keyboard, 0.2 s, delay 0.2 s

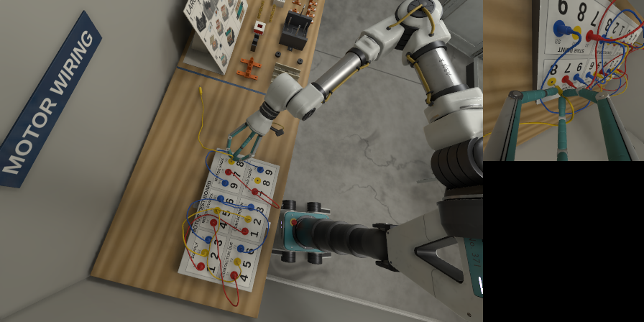R 58 750 204, -45 74 -49, -46 -67 -58, 10, tips 0 -20 200, 7 1 196, -7 0 196. Base. Camera 847, 11 96 24, 99 -12 0

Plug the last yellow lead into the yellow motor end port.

> f5 z2
